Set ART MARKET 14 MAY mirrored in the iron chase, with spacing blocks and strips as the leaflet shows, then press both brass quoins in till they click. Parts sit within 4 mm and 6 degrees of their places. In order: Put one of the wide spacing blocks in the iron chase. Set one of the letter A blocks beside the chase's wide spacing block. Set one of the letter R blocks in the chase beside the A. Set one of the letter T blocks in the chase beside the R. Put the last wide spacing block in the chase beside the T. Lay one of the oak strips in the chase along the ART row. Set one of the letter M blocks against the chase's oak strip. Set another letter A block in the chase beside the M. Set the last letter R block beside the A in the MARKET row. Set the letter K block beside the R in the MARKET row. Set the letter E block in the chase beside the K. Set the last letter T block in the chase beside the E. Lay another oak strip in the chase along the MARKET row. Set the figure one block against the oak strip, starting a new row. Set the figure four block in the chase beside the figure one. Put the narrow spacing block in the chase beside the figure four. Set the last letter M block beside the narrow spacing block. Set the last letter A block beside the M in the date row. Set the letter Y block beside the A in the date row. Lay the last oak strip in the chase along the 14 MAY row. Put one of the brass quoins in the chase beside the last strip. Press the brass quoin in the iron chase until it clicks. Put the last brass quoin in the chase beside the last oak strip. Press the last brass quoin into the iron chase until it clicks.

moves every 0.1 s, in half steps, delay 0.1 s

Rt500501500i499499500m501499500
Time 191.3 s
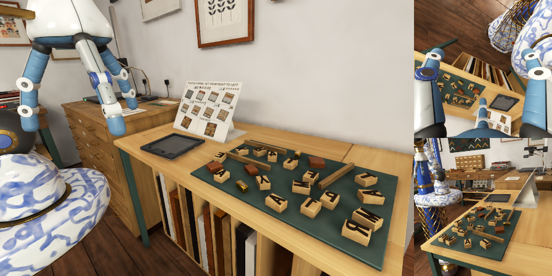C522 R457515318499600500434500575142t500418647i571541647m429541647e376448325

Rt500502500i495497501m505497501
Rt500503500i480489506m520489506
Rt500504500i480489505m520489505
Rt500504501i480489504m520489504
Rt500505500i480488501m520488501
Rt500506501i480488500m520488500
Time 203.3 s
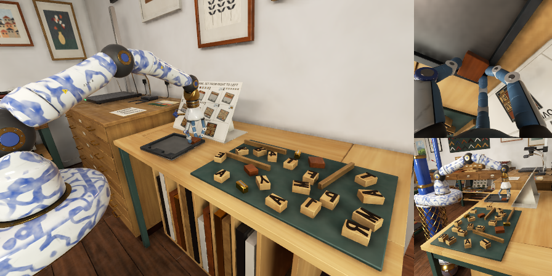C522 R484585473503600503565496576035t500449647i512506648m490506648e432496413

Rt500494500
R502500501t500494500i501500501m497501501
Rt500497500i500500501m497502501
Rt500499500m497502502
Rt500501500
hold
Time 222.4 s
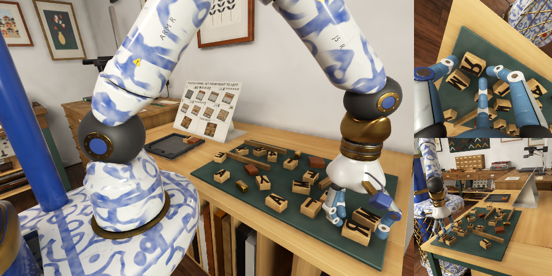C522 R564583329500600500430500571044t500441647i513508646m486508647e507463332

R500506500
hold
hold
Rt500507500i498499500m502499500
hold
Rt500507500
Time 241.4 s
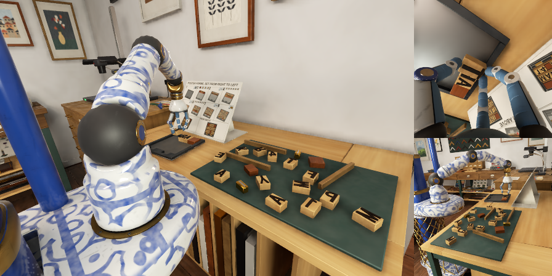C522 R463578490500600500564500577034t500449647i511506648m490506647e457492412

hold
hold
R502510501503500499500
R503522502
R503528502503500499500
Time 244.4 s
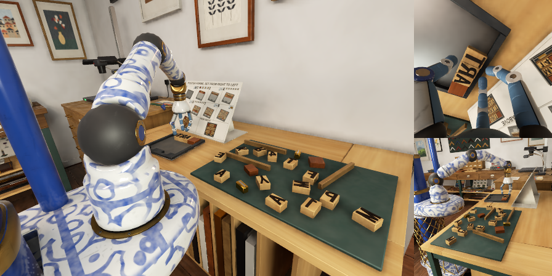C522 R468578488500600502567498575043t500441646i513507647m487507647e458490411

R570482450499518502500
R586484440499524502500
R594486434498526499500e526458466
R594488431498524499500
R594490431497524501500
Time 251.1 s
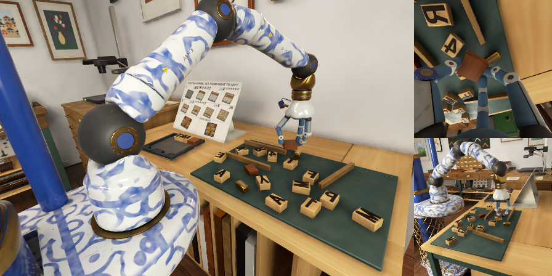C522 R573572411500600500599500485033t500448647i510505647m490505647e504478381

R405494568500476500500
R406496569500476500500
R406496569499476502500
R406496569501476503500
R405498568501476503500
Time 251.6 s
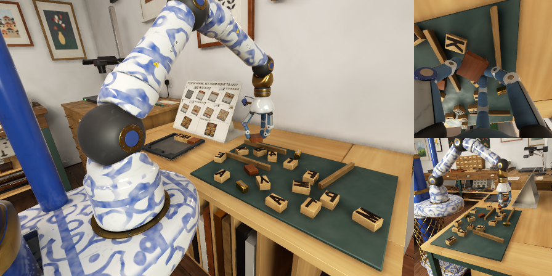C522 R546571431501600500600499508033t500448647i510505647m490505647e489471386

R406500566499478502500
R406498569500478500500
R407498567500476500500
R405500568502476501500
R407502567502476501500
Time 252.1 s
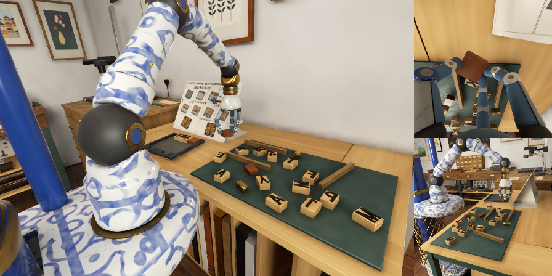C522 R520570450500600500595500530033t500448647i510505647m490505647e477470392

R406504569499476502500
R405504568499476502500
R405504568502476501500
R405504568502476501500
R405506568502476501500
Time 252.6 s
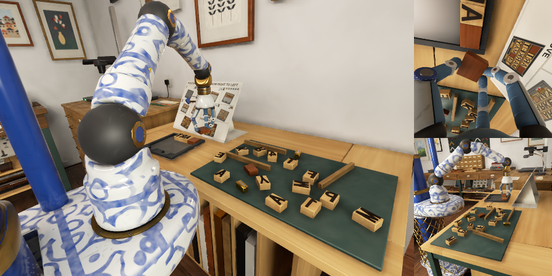C522 R494571469500600500586500551033t500448647i510505647m490505647e468475400

R406508569502476501500
R406508569502476501500
R408510566502476501500
R419514558502480501500
R431514549502484501500
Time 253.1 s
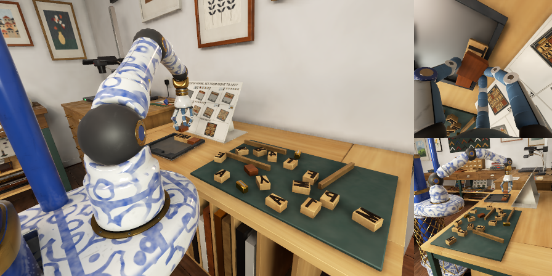C522 R468573488500600500572501570033t500448647i510505647m490505647e458490411

R454514534503488499500
R472514521503492499500
R488508509
R496502503
hold
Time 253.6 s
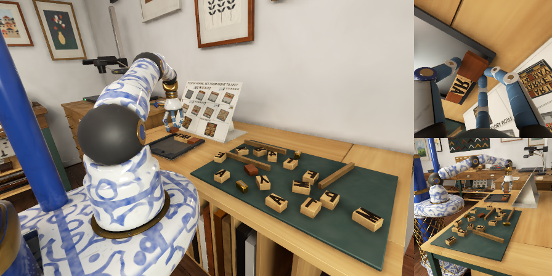C522 R456577497500600500564500576033t500448647i510505647m490505647e454503416

hold
hold
hold
hold
R500514500497498501500
R500526500
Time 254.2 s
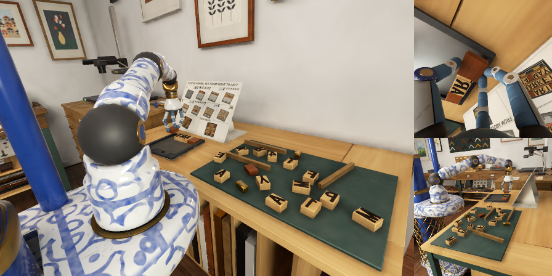C522 R456577497500600501564500577033t500448647i510505647m490505647e454502416

R500524500497498501500
R501514498
R503508499
R504504497
R501504498503500499500
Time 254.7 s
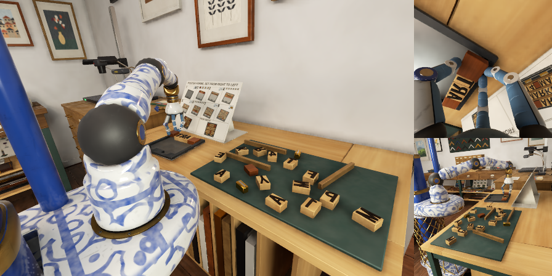C522 R457582497499600499563502577033t500448647i510505647m490505647e454507417

R498506499505500496500
R498508499505500496500
R498510499505500496500
R502506501
R503504502
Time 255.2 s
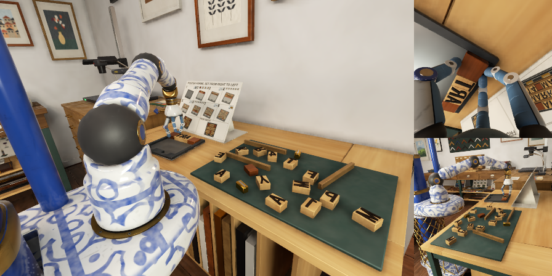C522 R456585497502600502563497577033t500448647i509505647m490505647e453503416

R503502502
R502500501
Ri498497499
Rm501498499
Rt500494500i502501500m498501500
hold
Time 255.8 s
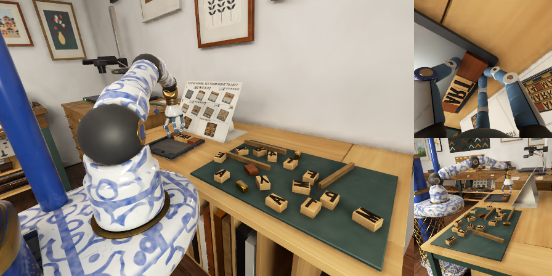C522 R457585497502600502563497577033t500448647i509505647m491505647e453504416

Rt500494500
Rt500496500i502501500m498501500
Rt500499500i502501500m498501500
Rt500501500
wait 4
R500490500t500508500i506504500m494504500
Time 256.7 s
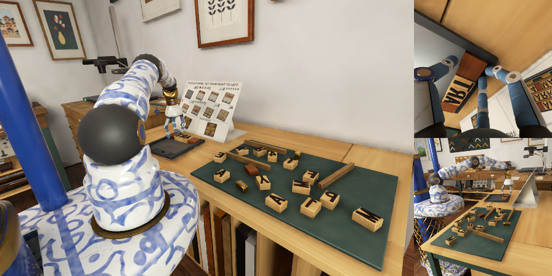C522 R457585497502600502563497577041t500442647i512506647m488506647e453504416

R501480498t500513500
R504474497t500513500
R507474492t500512500
R514474483t500512500
R526474471500502500500t500512500
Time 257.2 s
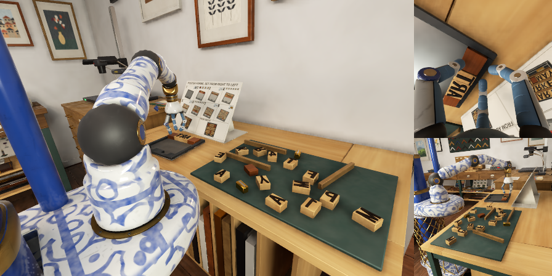C522 R458580496502600503563496577040t500456647i518510647m482510647e453500415

R545476452t500513500
R560480433499502502500t500513500
R574482417497504501500t500504499i499499499m501500499
R580484410t500502498i494497497m505497497
R582488406497504501500t500503500i500501500m499500500e528436447
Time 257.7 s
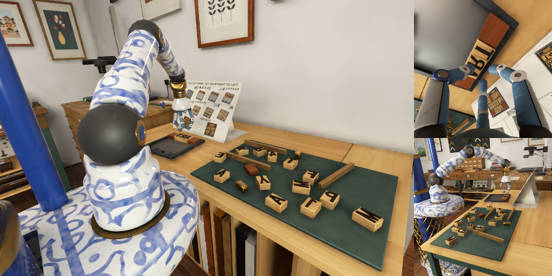C522 R473574479502600503565497576028t500474646i517510646m483510646e461476402

R582492406t500502500i499500500m501499500
R584494407497504501500t500504499i496498498m504498498
R584494407t500504498i495497497
R584496407497504501500i496497498m505498498
R584498407
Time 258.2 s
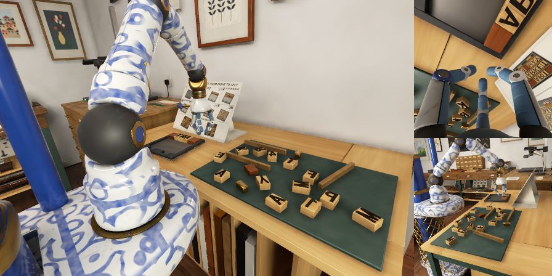C522 R494572455501600502567498574018t500478645i513508644m487507644e468465390

R584500407496504500500t500501500m501499500
R581502408
R581506408497504501500
R580508410t500499502i507504503m493504503
R573510419498502499500
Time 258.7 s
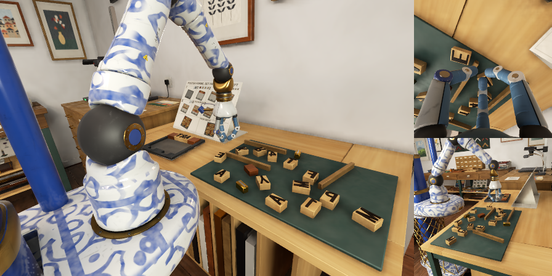C522 R517573429500600501570499572014t500480644i511506644m489506644e477459378

R561514431498502499500
R542516453
R527516472498502499500
R512510486
hold
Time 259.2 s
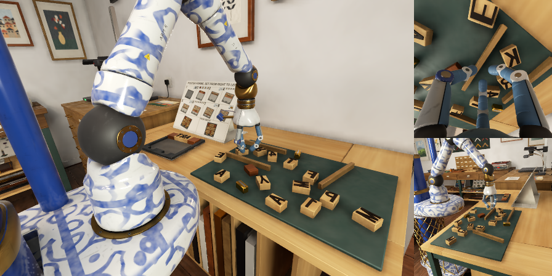C522 R531577412500600500571500570025t500479646i518510646m482510646e485460373

hold
hold
hold
R499516497500502500500
R498532495
R499534497500502500500
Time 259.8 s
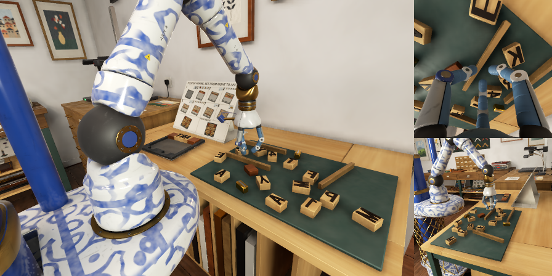C522 R531579412500600500572500570025t500479646i518510646m482510646e486460374

R498530499
R500522500
R500512500
R500506500
hold
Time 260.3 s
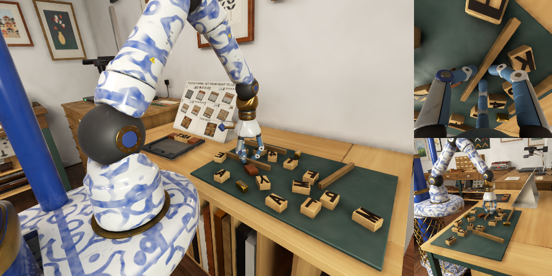C522 R531586411500600499572500569025t500479646i518510646m482510646e488463377

hold
hold
Rt500503500i498499500m502499500
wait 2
Rt500503500i498499500m502499500
Rt500503500
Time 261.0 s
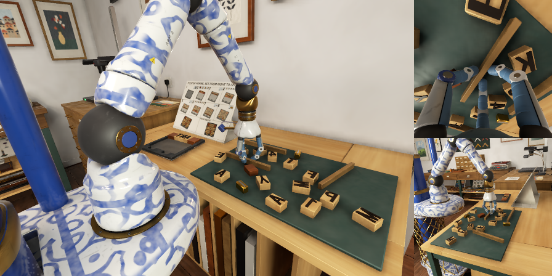C522 R531586411500600500572500569021t500482646i516509646m484509646e488463377

Rt500503500
Rt500503500
Ri499499500m501499500
Rt500503500m501498500
Ri498498500
Ri498497499m502497499
Rt500503500
R500498500i499497499m501497499
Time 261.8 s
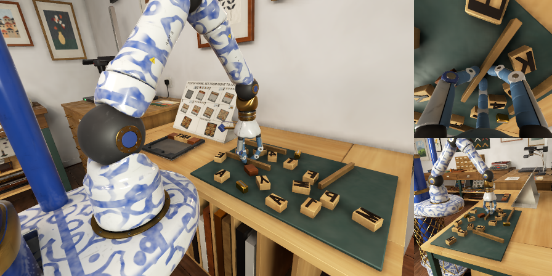C522 R531586411500600500572500569018t500484648i515509647m485509647e488463377

R500484500i500498499
R500470500
R496460503
R493458505
R483462514
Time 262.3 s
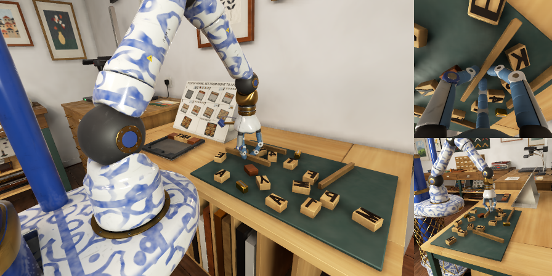C522 R531580411500600500572500569017t500484649i515509646m485508647e486461375

R471470523501498503500
R452478540
R433484554501498503500
R417486566502496501500
R411488574502496501500
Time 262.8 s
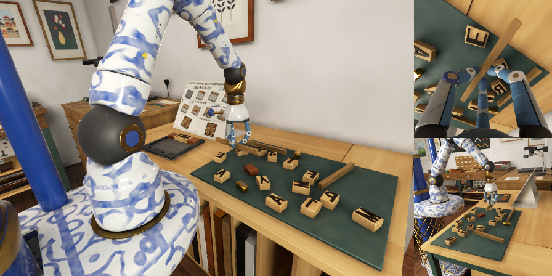C522 R520573420499600500571501570017t500484649i515509646m485508647e479458374

R408492575501496503500
R407496576501496503500
R406498574503496504500
R406500574503496502500
R408502575503496502500e462520539
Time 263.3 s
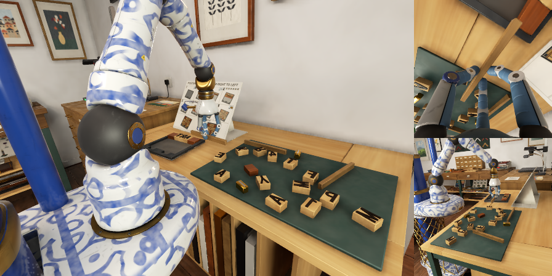C522 R495571441498600501568501573017t500484649i515509646m485508647e469459381

R408506575501496503500
R408508575501496503500
R412510572503496502500
R421514563503496502500
R433516554503496502500
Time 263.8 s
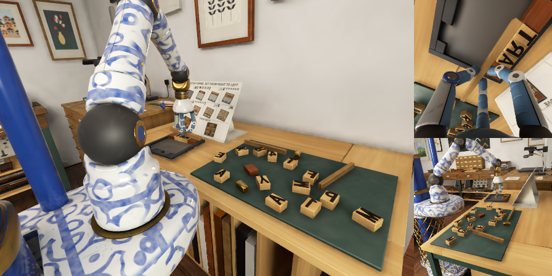C522 R470573462497600502566501575017t500484649i515509646m485508647e459467393

R453518538
R472518521
R488510509
R496504503
hold
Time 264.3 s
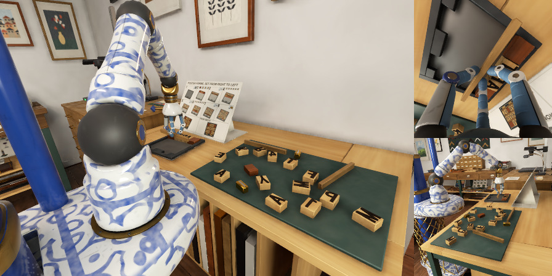C522 R458577471496600503564500577017t500484649i515509646m485508647e455473400

hold
hold
hold
hold
R504512497502496501500
R503526495501494503500
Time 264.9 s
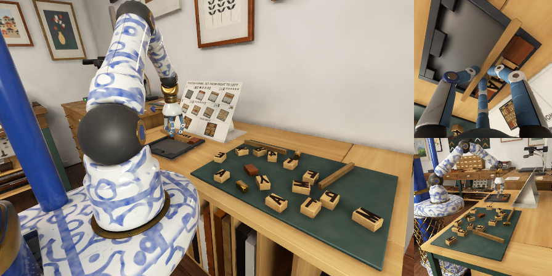C522 R458578471496600503564500577017t500484649i515509646m485508647e455473400

R503530495
R501526498
R505516496
R508508493
R505504496497500496500
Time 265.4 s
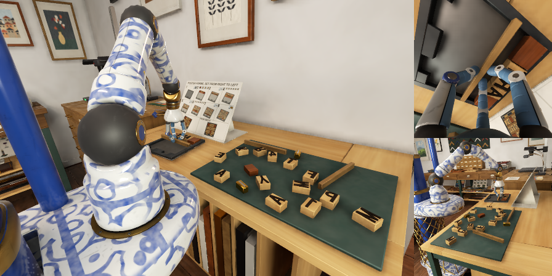C522 R459584470495600503562501578017t500484649i515509646m485508647e456475401

R500506500495502493500
R499510502493502492500
R497510501495500493500
R497506501497500494500
hold
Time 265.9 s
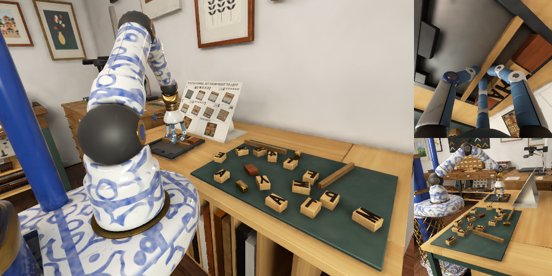C522 R459586470501600499563500578017t500484649i515508646m486508646e454478403

R500500500500500500500
hold
Rt500498500i502501500m498501500
hold
Rt500498500
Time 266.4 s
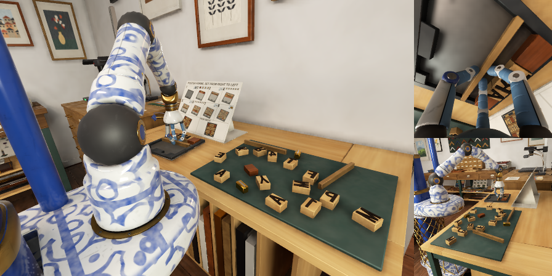C522 R459586470501600499563500578019t500483649i515509646m485509646e453478404

Rt500498500i502501500m498501500
hold
Rt500498500i502501500m498501500
Rt500498499i502501500m498501500
Ri502501500m498501500
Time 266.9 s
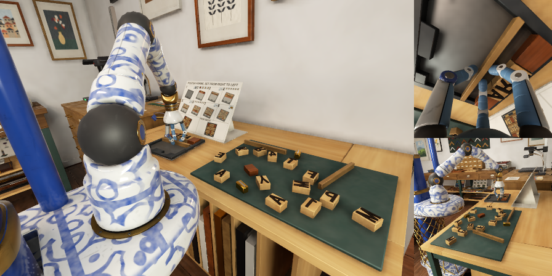C522 R459586470501600499563500578025t500480649i518510646m483510646e453478404

Rt500498499m498501500
Rt500498499
Rt500498499
Rt500498499
Rt500498499
R501498498503500499500t500498499
R499494497514502492500t500498499
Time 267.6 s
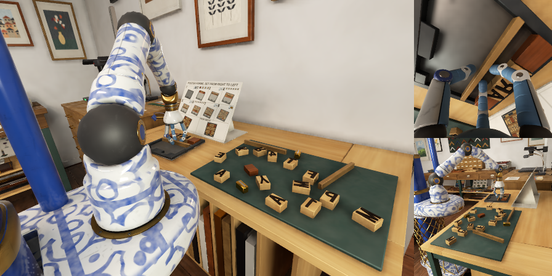C522 R459586470501600499563500578030t500476647i520511646m481511647e453478404

R497490496525502484500t500497499
R496488495529500477500t500496500
R497490496530500475500t500496500
R497492498530500475500t500495501
R497492498528500474500t500495500
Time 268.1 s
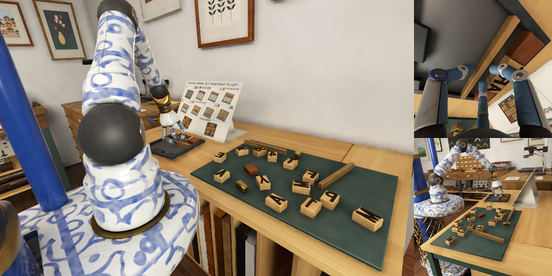C522 R459584470516597520562475575033t500471646i520511646m481511647e443471396

R498494499527500476500t500495500
R502494501526500478500t500495500
R508496511517500486500t500495500
R516498520t500495500
R520502525
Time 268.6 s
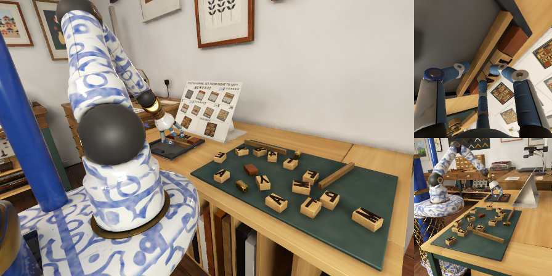C522 R460582471533585540554448566038t500464646i520511646m481511647e424471391

R520500525
R518498521
R517498519
R513500514
R507500508499500502500
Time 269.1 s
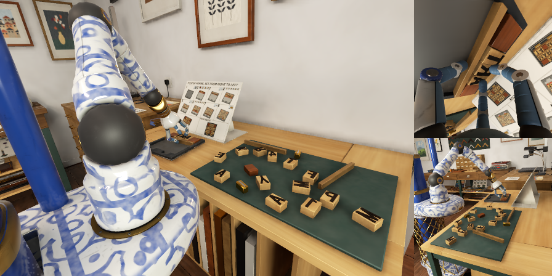C522 R465582478534585541554447566040t500460646i520511646m481511647e428474395

R500492500493500505500
R498482495484500512500t500501501
R501474498479500518500
R503468504477500521500
R503476504485500515500
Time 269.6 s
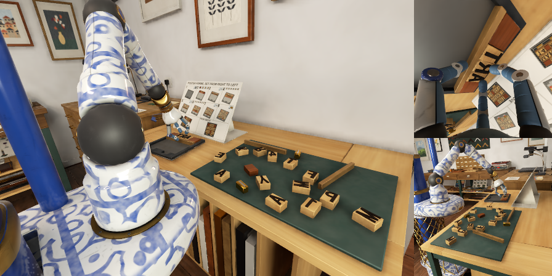C522 R466579478527591531558459570040t500461647i520511646m481511647e439471396

R500490500494500506500
hold
hold
R502500501t500495500i498499500m502499500
Rt500494500
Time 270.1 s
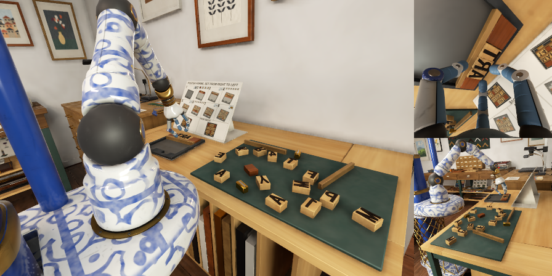C522 R466577478521595525560468573040t500461647i520511646m481511647e445470396

Rt500494500
Rt500494500i498499500m502499500
Rt500494500
Rt500494500i498499500m502499500
Rt500494500
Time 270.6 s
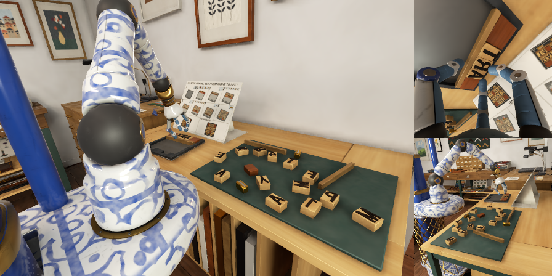C522 R466577478521595525560468573042t500452647i517510646m483510647e445470396

Rt500494500i498499500m502499500
Rt500494499
Ri498499500m502499500
hold
Rt500499500
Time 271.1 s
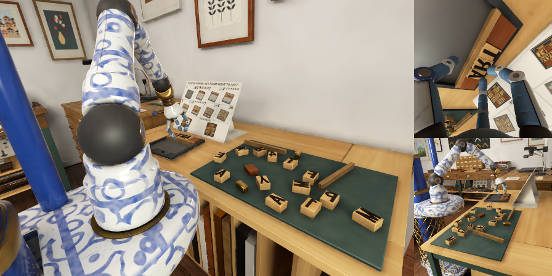C522 R466577478521595525560468573045t500443646i515508646m485508647e445470396

R502498497
R514490483497492498500i499500500
R528482466495484497500
R546480446492476498500
R559482428489468496500
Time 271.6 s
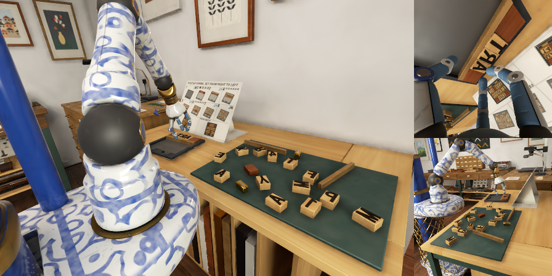C522 R470574473520595524553469579044t500442646i513508646m486508646e447467394

R570486416487462495500
R577488408484458496500
R581490404484456496500
R581492404486456497500
R580494403485456498500
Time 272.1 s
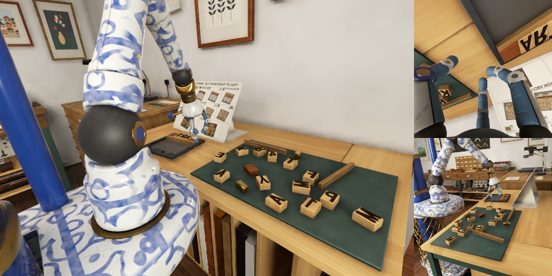C522 R490571448516597519517478596044t500442646i513508646m486508646e462457379

R580496403485456498500
R581496404486456497500
R581498404486454497500
R581500404487454499500
R582500404488456500500
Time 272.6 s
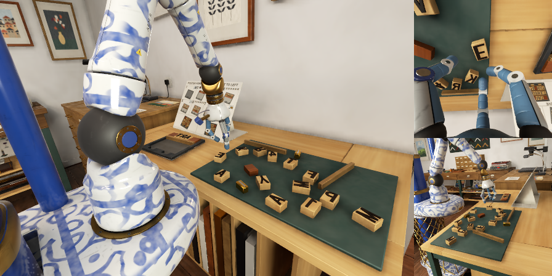C522 R512570420510599513474490596044t500442646i513508646m486508646e474452364

R579500404488456500500
R579502404488454500500
R579504404488454500500
R582506402489454499500
R581508404490454501500
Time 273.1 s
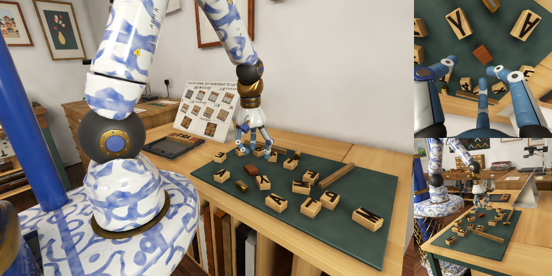C522 R534571393504600506436498577044t500442646i513508646m486508646e485452353

R578510406492456502500e543516476
R567512416492460502500e540518479
R555514430493466501500
R541516452496478500500
R526514471497486501500
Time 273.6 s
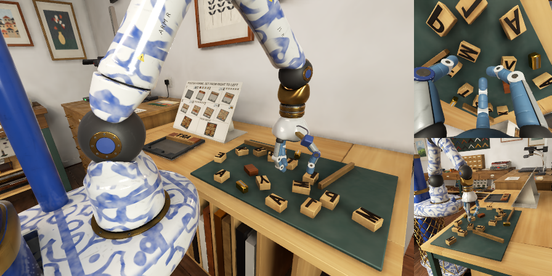C522 R552574370500600501412500548044t500442646i513508646m486508646e496456345

R510508487
R502502497498498499500
hold
hold
R500500500
